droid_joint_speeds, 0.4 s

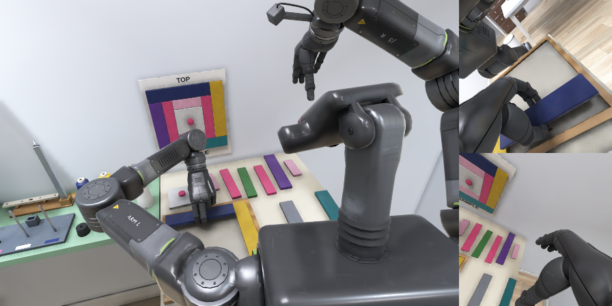R joints 145 12 -70 79 -88 112 -112, 437 -5 413, 0 0 -100, 100 0 0, 96, tips 15 -12 123, 21 106 124, 4 106 125, -13 107 122, -28 104 102. L joints 106 54 -92 95 123 -113 -122, 414 291 41, 0 -1 -100, 98 18 -1, 40, tips 15 -20 124, 24 -74 125, 7 -75 125, -10 -43 56, -22 -42 51. Torso joints 152. Base. Camera -177 178 640, 84 1 -55, -3 -100 -7

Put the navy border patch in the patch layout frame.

[0.00, 0.00, 0.00, 0.00, 0.00, 0.00, 0.00, 0.00, 0.000, 0.000, 0.000, 0.000, 0.000, 0.000, 0.000, 0.000, 0.000, 0.000, 0.000, 0.000, 0.000, 0.000, 0.000, 0.04, 0.02, -0.10, -0.01, 0.01, 0.07, -0.06, 0.74, 0.000, 0.000, 0.000, 0.000, 0.000, 0.000, 0.000, 0.000, 0.000, 0.000, 0.000, 0.000, 0.000, 0.000, 0.000, 0.000, 0.000, 0.000, 0.000]
